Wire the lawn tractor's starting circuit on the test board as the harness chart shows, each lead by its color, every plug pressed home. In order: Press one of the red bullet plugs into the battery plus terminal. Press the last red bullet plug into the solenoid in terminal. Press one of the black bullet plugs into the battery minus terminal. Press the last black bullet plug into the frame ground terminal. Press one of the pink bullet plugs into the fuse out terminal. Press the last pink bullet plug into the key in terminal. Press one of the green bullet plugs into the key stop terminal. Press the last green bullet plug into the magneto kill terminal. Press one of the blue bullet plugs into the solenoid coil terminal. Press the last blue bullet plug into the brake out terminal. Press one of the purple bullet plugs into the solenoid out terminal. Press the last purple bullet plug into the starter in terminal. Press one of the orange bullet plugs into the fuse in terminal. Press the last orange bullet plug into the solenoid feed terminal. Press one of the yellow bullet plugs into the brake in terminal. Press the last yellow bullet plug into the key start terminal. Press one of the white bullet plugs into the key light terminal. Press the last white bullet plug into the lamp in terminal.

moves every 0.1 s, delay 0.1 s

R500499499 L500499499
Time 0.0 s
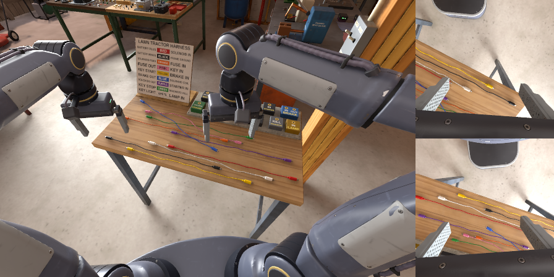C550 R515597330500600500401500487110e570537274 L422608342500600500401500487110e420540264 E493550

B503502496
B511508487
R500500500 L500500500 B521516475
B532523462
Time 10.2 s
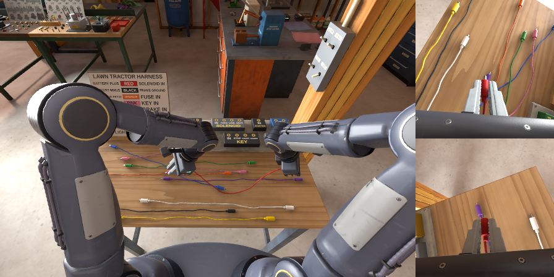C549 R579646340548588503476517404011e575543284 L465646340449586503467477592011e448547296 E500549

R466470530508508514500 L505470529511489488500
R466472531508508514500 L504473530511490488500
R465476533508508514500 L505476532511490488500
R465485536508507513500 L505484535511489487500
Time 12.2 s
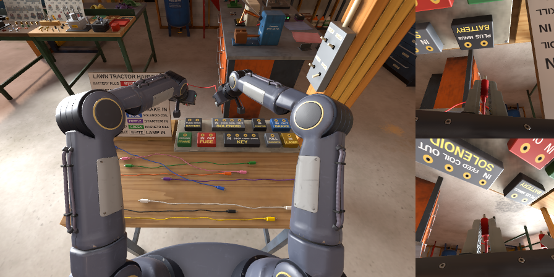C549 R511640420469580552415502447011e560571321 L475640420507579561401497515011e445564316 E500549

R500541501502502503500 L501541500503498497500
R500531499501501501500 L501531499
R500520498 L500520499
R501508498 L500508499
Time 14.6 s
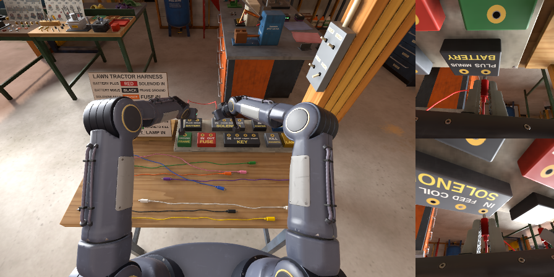C549 R511660422467576555414499449011e560580326 L475659421508577564401500512011e449571321 E500549

R500508498 L500508498
R500510498 L500510498
R500514499 L500513498
R500516499 L500516498
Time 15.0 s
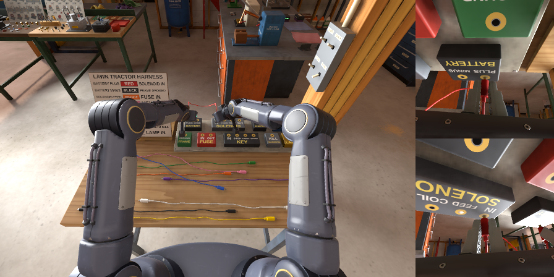C549 R511662423466575557414500449011e560581328 L475662422508575565401500512011e451573323 E500549

R500516499 L500515499
R500510499 L500511498
R500504498 L500504498
R500499498 L500498498
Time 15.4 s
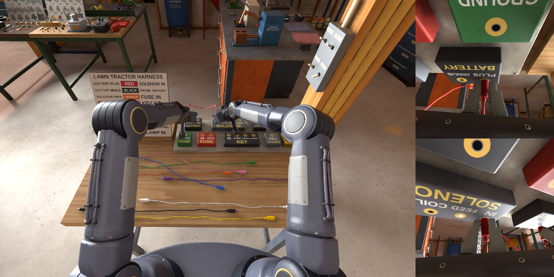C549 R511663423466575557414499449011e561582328 L475663422508575565401500512011e451573323 E500549

R500497498 L500496498
hold
hold
hold
L500498498
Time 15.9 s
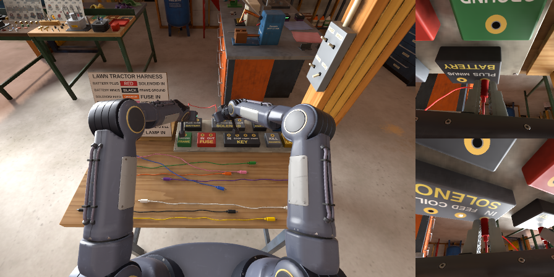C549 R511663422467576555414499449011e560581326 L475663421508577563401500512011e450573321 E500549

hold
hold
hold
R500497498500500500511 L500498498500500500511
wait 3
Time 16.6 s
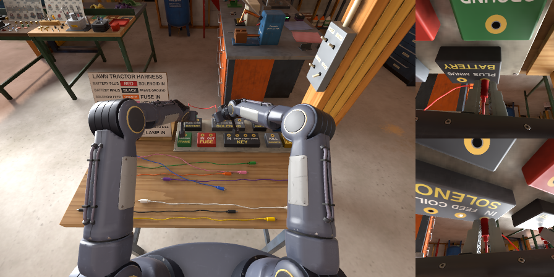C549 R511663422467577555414499449011e560581326 L475663421508577564401500512015e450573321 E500549

hold
hold
hold
R501497497 L500497496
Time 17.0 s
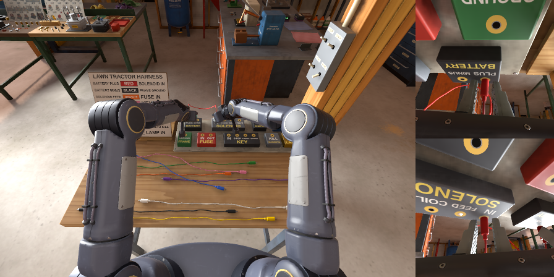C549 R511662422467576555414499449022e560581327 L475662421508577564401500512022e450573322 E500549

R503493494 L499492493
R507485489500499499500 L499483487500501501500
R509477483499498498500 L498476481499502502500
R511469479498497496500 L496469475497505504500
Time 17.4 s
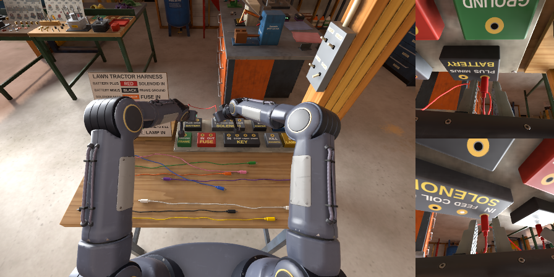C549 R513658419467577555414500448022e563575323 L475658417508577563401499513022e449566317 E500549

R511466475496495494500 L494466472495508506500
R509470470495493492500 L489469468494509507500
R506478465494492490500 L484478465493510508500
R502486461494491489500 L478486461491512509500
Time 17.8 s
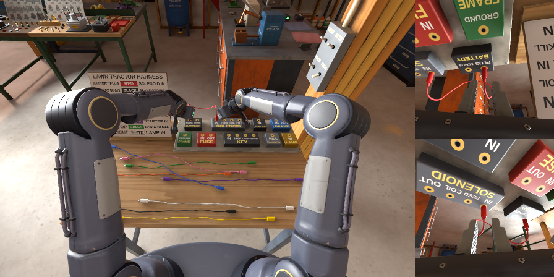C549 R517645408471583548419505441022e566563314 L471645405508582557404492525022e439556307 E500549

R499492459494491489500 L474493459491513510500
R499496457493491489500 L472496459491513510500
R498496456493491489500 L472497458491513510500
R498496457494491490500 L471497458491512510500
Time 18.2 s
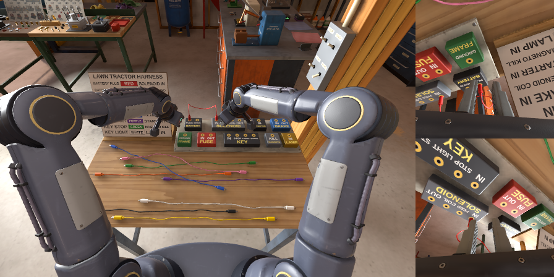C549 R518642390480591536429512430022e565554306 L460641388505590544412483545022e430550297 E500549

R499496457494491489500 L471496458491512510500
R500496456493490489500 L471496458491513510500
R499496457493491489500 L471496458491513510500
R499496456493491489500 L471496458491513510500
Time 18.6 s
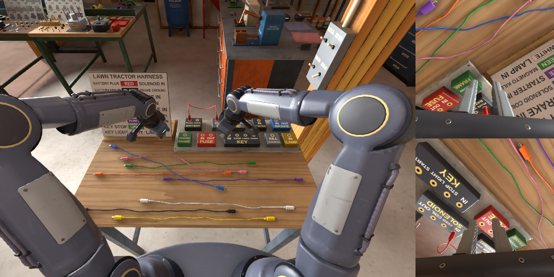C549 R517640372490596526442516420022e563548298 L448640370498595532426477563022e424545285 E500549

R499495456493491489500 L471496458491512510500
R499497458493491489500 L470498459491512510500
R499501459493491489500 L469500460491513510500
R499506461493490489500 L468505462491513510500
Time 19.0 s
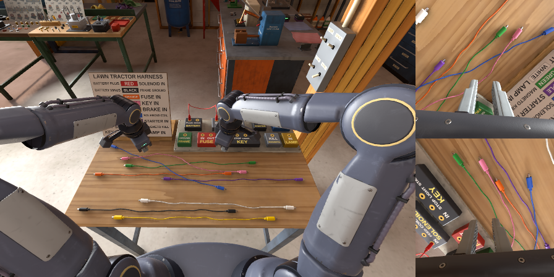C549 R517639353504599516456516411022e561544292 L435639352489597521443477579022e421542274 E500549

R499510463494490489500 L468510464491512510500
R499513464494491489500 L467514466491512510500
R499515464494491489500 L466515466491512510500
R498516465493491489500 L466515466492513510500
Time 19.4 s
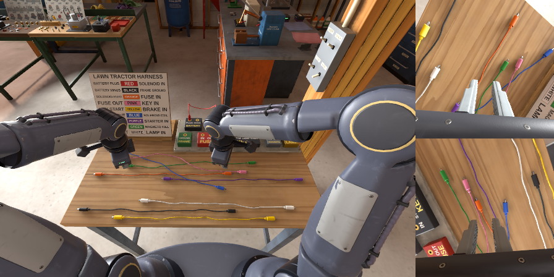C549 R517644338519598509472514405022e557544292 L421644337478597511462481591022e420541268 E500549

R499516465493491489500 L466515465492513511500
R499515465494491489500 L467515466491513511500
R499515466494491490500 L467515467491512510500
R499515466493491490500 L467514468492512509500
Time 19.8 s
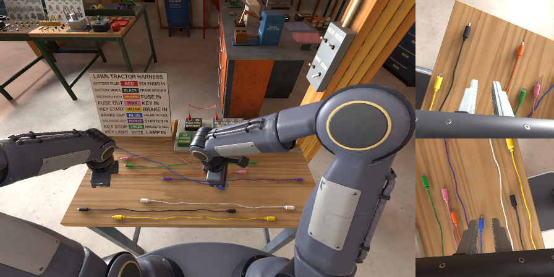C549 R516651323534594504488508401022e548545295 L406651322465593504483490598022e419541264 E500549

R499514468494492490500 L469513470493511509500
R499510476496494492500 L477509477494509508500
R500506484497496495500e489506506 L485506484496506505500
R501503491498498498500 L493503491498503503500
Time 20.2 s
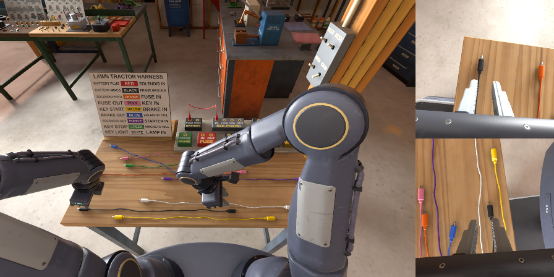C549 R516656311546589501499502400022e540547297 L394656311455589501499499600022e418541264 E500549

hold
R501500499500500500500
hold
hold
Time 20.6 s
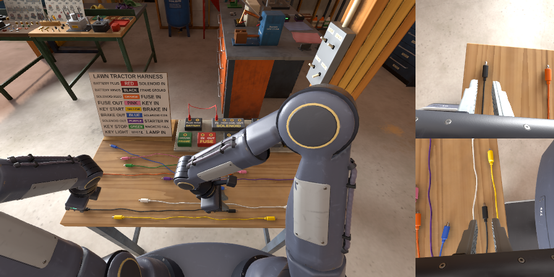C549 R516657310547588500500500400022e540548298 L393657309453588501501500600022e418541264 E500549

hold
hold
R501500499
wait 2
R504504499500500497500 L498504499500500503500
R507509499500500493500 L494509499500500507500
R509514500500500489500 L490515500500500511500
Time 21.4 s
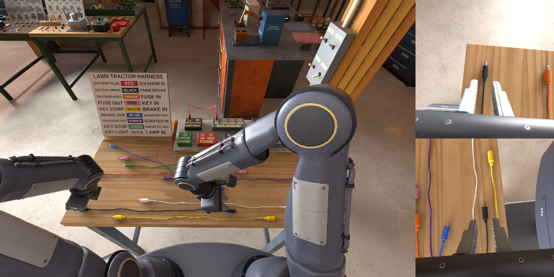C549 R517658310550587500500500400022e537549300 L392658310450587500501500600022e417542268 E500549

R512518499500500486500 L487518500500499515500
R513520499500500484500 L486519500500500516500
R512520499500500485500 L487519500501500515500e493526547
R509518499500500488500 L492517500501500512500e494526541
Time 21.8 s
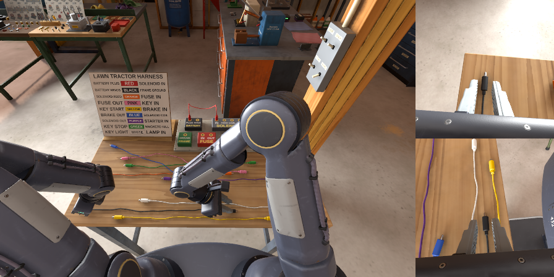C549 R521666310567574500500500400022e523559305 L386666310433574500500501600022e415550287 E500549

R506516499500499491500 L496516500501500510500e497525536
R503513499500499494500 L499512499500500507500
R501508499500500496500 L501508499500500504500
hold
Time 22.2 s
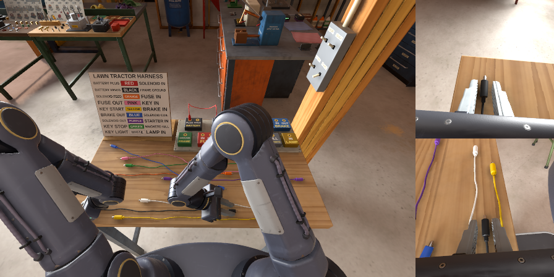C549 R523673310576565501501500400022e515566308 L384673310424565500500500600022e414559299 E500549

R501501499
hold
hold
R501500499501500500478 L501499499500500500478
hold
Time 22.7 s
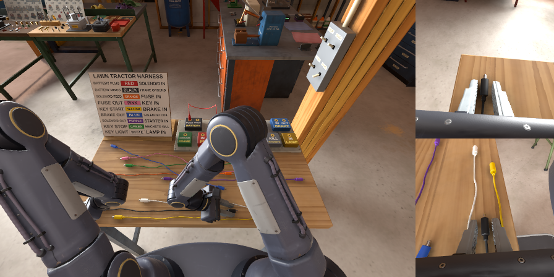C549 R523673310577564500501500400022e514567308 L384673310424565500500500600022e414559299 E500549

hold
hold
hold
hold
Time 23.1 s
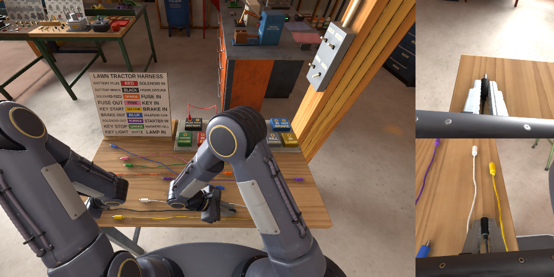C549 R523673310577564501501500400011e514567308 L384673310424565500500500600012e414559299 E500549

hold
hold
R500493500501501502500 L501493499501499499500
R500486501502502504500 L502486500502498497500
R498477506504504507500 L508476504504496493500
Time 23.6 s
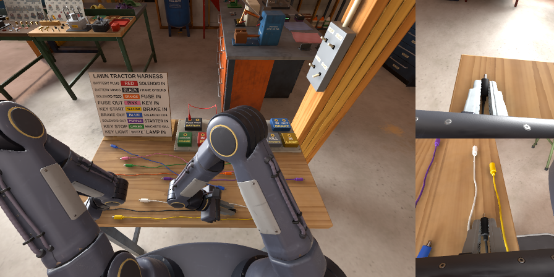C549 R523671310576566501500501400011e517563306 L384672310425566500499499600011e414556295 E500549

R495470513506506510500 L516470509506494489500
R492467522507507513500 L525466517508492487500
R489467529508508514500 L532466523508492486500
R487468533508509514500 L535467525508492485500
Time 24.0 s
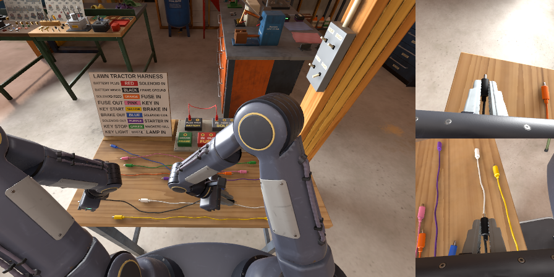C549 R520659318564577501490509401011e531552301 L392659316436577500489490599011e418544277 E500549

R486468535509508514500 L536468526508491485500
R486467535509508515500 L537467526508491485500
R487467535509508515500 L537467526508491485500
R487467535509508515500 L537467526509491485500
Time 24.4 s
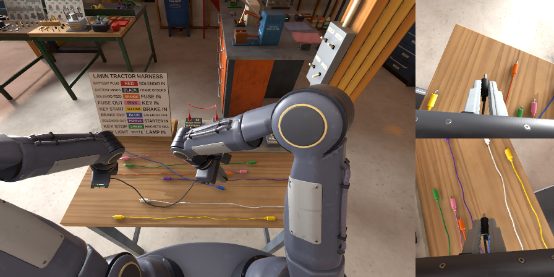C549 R513645333545589504474517405011e542547297 L408644328455589504473482595011e420541267 E500549

R486469535509508514500 L536469527509492485500
R486474540509509515500 L537473530509492485500
R486481543509509515500 L537480532508491485500
R486490547509508515500 L537490535508491485500
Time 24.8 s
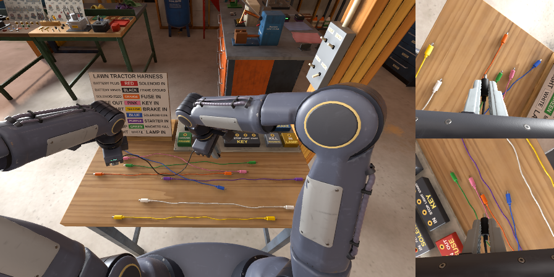C549 R507632350526596511457521412011e547546297 L423632341474596512457478587011e421540267 E500549

R485496551509508515500 L537496538509491485500
R486500553509508515500 L537500540509492485500
R486501553509508515500 L537500539509492485500
R485501553509508515500 L537500539509491485500
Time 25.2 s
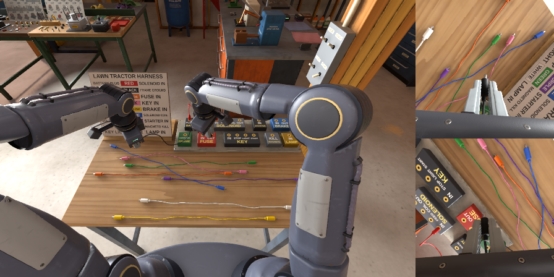C549 R500631372506598521442521421011e546552305 L439631357494597521441479578011e421543277 E500549

R485501553510508515500 L537500540509491485500
R485501554510509515500 L537500541509492485500
R485500553509509515500 L536499540509492485500
R486500552509508515500 L536498540509491485500
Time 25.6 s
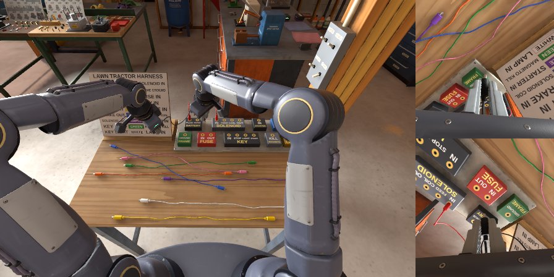C549 R494631396489594534428516432011e544562314 L455631375512593534427485567011e423547288 E500549

R486501551510508515500 L535500539509491485500
R488507544509508515500 L530507533509492486500
R490516535508507514500 L524515526509493487500
R493528522508506511500 L515528516507494489500
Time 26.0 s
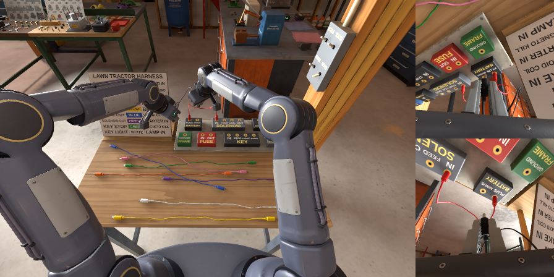C549 R488634417474584547418506443011e542573322 L469633392526584548417494555011e426553298 E500549

R496539510506505509500 L507539508506495491500
R498544503504503506500 L502544503504496494500
R499541500502502504500 L501540500502498497500
R499531499 L501531499
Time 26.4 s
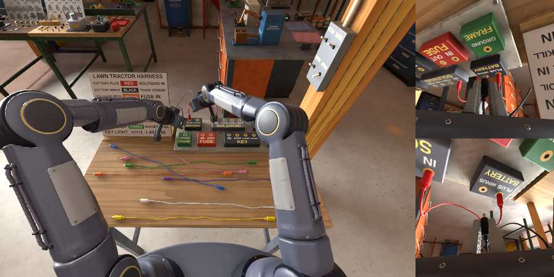C549 R486650422468577555414501449011e542579326 L472649396532577556413500549011e426559306 E500549

R500519499 L500519498
R500509498 L500509498
hold
hold
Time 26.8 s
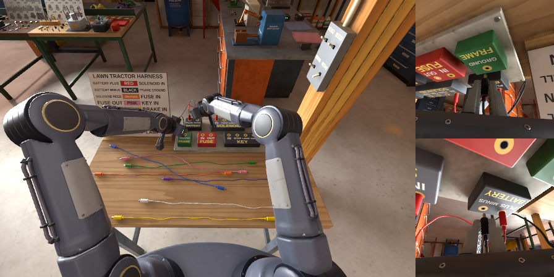C549 R486658422467577555414500449011e542582327 L472657395532576556413500549011e426562308 E500549

hold
hold
hold
R501499499
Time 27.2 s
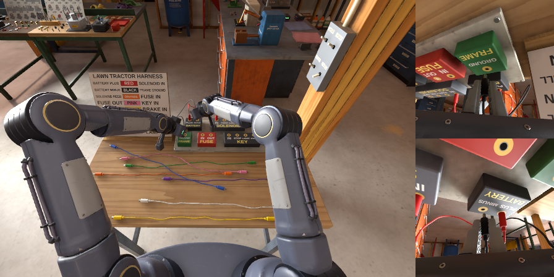C549 R486658422467577555414500449011e542582327 L472657396532576556413500549011e426562308 E500549

hold
hold
R501501500 L500502500
R501504501 L499506501501500500500
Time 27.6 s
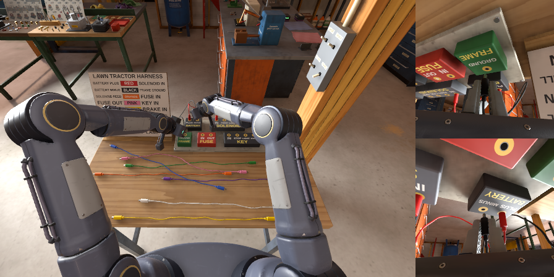C549 R486658422467577555414500449011e542582327 L472657396532576556413500549011e426562309 E500549

R500506500 L500508501
R500507499 L500508499
R500508499 L501508499
R501511498 L501510499
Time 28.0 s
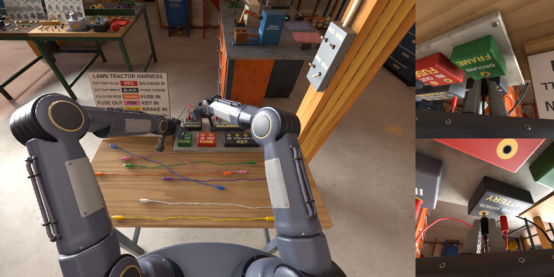C549 R486660423467576556414500449011e541584328 L472660396532576557413500549011e426564311 E500549

R501514498 L501513499
R501517498 L501516499499500500500
R501516498 L501515499
R501510498 L500510499
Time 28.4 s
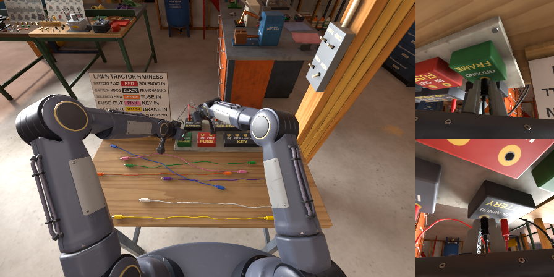C549 R486663424466575557414500449011e541585330 L472663397533574559413500549012e426565313 E500549

R501505498 L500504499
R501499498 L500499499
R501497498 L500497499
hold
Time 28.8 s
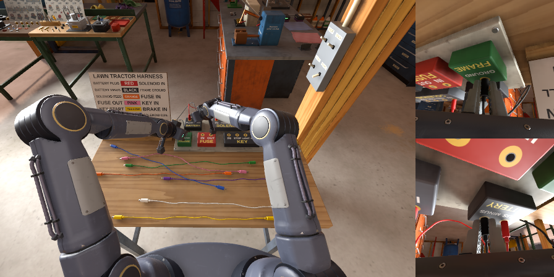C549 R486662423467576556414500449011e542585328 L472662396533576557413501549011e426565311 E500549

hold
R501497498500500500511 L500497499500500500511
hold
hold
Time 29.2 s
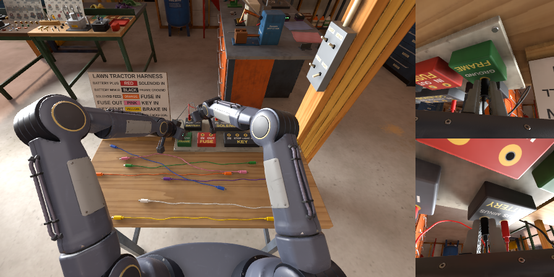C549 R486662422467577555414500449011e542584328 L472662396533576556413501549011e425565311 E500549

hold
hold
hold
R501498498 L500499497
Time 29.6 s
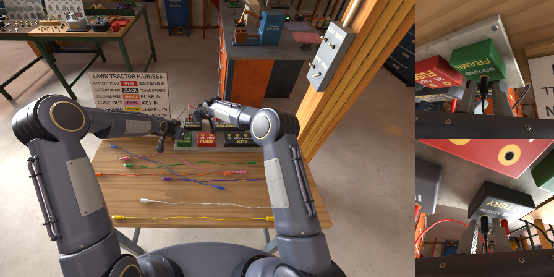C549 R486662423467577555414500449022e542584328 L471662396533576556413501549022e425565311 E500549

R503495495 L499495494
R506487490499499499500 L496487490500501501500
R509478484498497497500 L492478485499502503500
R511470479497495494500e514478490 L489471480496504506500
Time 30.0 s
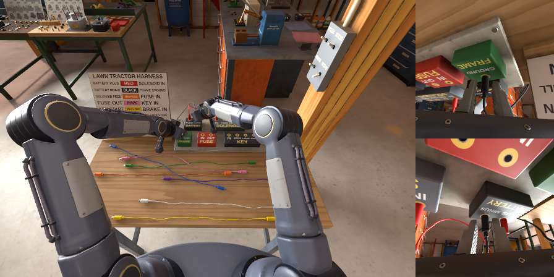C549 R488658420467578554414500448022e544578326 L470658393532577556413500550022e424560306 E500549

R514465475495493491500 L487465477494507509500
R516468473493491489500 L484468479493509512500
R516476470492489487500 L481476482492510513500
R517485468491489486500 L479485486491511513500e493498493
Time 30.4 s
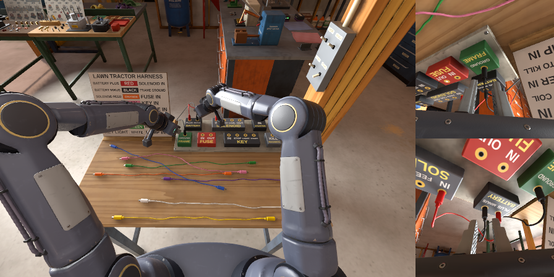C549 R494645409473585545422507438022e550568320 L463645385526585546420493559022e421553296 E500549

R518491466491489486500 L477491488491511513500
R518495465491489487500 L476494490491510513500
R518495464491489487500 L476494490491510514500
R519495464491489486500 L476494490491511514500
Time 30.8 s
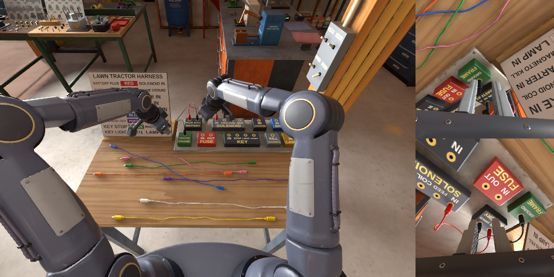C549 R501641395485594530435513425022e552562315 L453641380514594530432487573022e420553295 E500549

R519495464492489486500 L476495490492511513500
R519496465492489486500 L475496490492510513500
R519497466491489486500 L475497490492510514500
R519503467491489486500 L474502491491511514500
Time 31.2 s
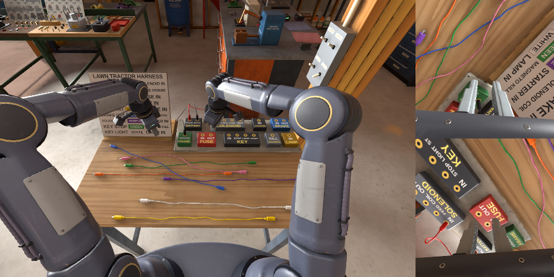C549 R509639380501598517452516414022e553556310 L442639376499599517448485584022e421553296 E500549

R520509469491489486500 L474509492491510513500
R520515471491489486500 L473515492492510513500
R520518473492490487500 L474518492492510513500
R520520473492490487500 L473520492492510514500
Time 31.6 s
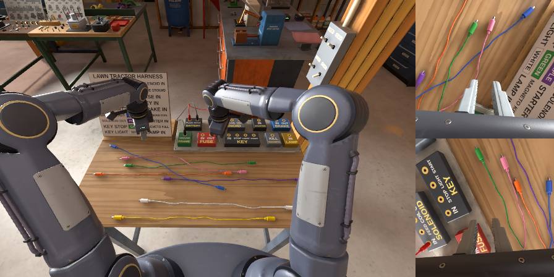C549 R518644368520598507470512405022e552555308 L431644372481598505465488593022e422556300 E500549

R521520473492489487500 L473519492492511514500
R520519474492489487500 L474518492492510513500
R519518475492490487500 L474518493492510512500
R516515479493492489500 L478515494494508510500
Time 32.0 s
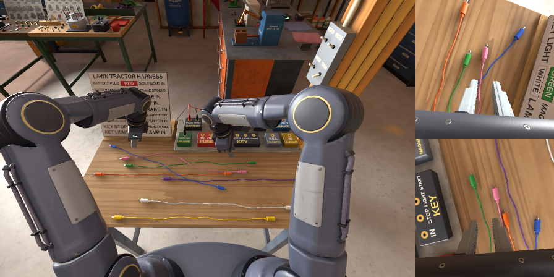C549 R526653357538593500487505401022e549556309 L419653369463593497481495598022e423560305 E500549

R511510485496494493500 L485510495496505508500
R507505491498496496500 L493505497498504505500
L497502499499502502500
R501500499 L500499499
